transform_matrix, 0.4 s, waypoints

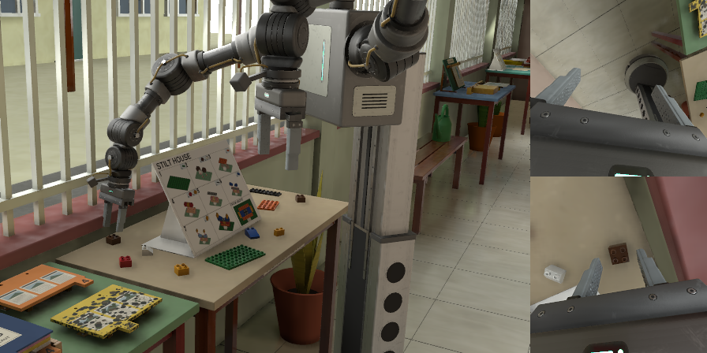R 563 -397 56, 16 8 -98, 44 -90 0, 54. L 427 468 466, 0 0 -100, 0 -100 0, 110. Base. Camera 894 1480 725, -39 -88 -26, -92 39 4
right matrix: 0.883 0.443 0.156 0.563 0.436 -0.897 0.077 -0.397 0.174 0.000 -0.985 0.056; gripper: 0.054
left matrix: 1.000 0.001 0.000 0.427 0.001 -1.000 0.000 0.468 0.000 0.000 -1.000 0.466; gripper: 0.110
base: 0.000 0.000 0.000

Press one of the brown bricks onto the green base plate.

right matrix: 0.887 0.435 0.156 0.563 0.428 -0.901 0.075 -0.397 0.173 0.000 -0.985 0.049
